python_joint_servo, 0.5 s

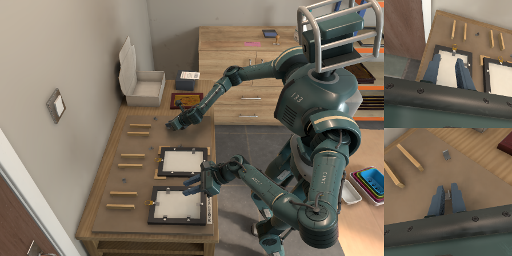R joints 60 30 -85 82 12 -79 -81, 615 -239 884, 65 -44 -62, -56 -83 0, 14. L joints 101 70 -119 132 22 -58 -92, 495 270 1038, 82 0 -57, 0 -100 1, 30. Torso joints 454. Base. Camera 443 871 1870, 4 -74 -67, -100 -3 -2
right.servo_j([1.045, 0.530, -1.481, 1.424, 0.217, -1.384, -1.412])
right.gripper.move(0.014)
left.servo_j([1.767, 1.225, -2.073, 2.296, 0.388, -1.007, -1.607])
left.gripper.move(0.030)
torso.move(0.454)
base.move(0.000, 0.000, 0.000)

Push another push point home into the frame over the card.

right.servo_j([1.041, 0.528, -1.482, 1.418, 0.214, -1.377, -1.409])
right.gripper.move(0.000)
